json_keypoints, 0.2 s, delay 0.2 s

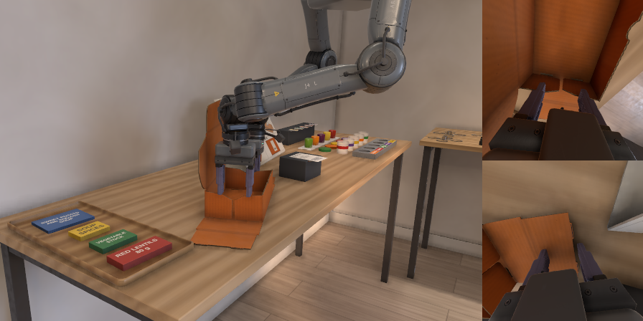R 226 -183 23, 4 8 -100, -43 -90 -9, 55. L 380 154 83, 0 0 -100, -90 43 0, 64. Base. Camera 612 1085 402, -25 -94 -24, -97 25 2
{"right": {"points": [221.3, -192.9, 142.8, 242.5, -149.0, 26.9, 210.4, -216.6, 19.8]}, "left": {"points": [379.2, 154.3, 202.6, 342.0, 172.3, 82.5, 417.7, 136.7, 82.8]}, "base": [0.0, 0.0, 0.000]}

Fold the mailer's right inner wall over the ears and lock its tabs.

{"right": {"points": [221.4, -188.8, 133.2, 242.5, -144.9, 17.3, 210.5, -212.5, 10.2]}, "left": {"points": [375.7, 155.7, 192.3, 336.7, 173.9, 72.4, 413.8, 137.6, 72.1]}, "base": [0.2, -0.1, 0.000]}
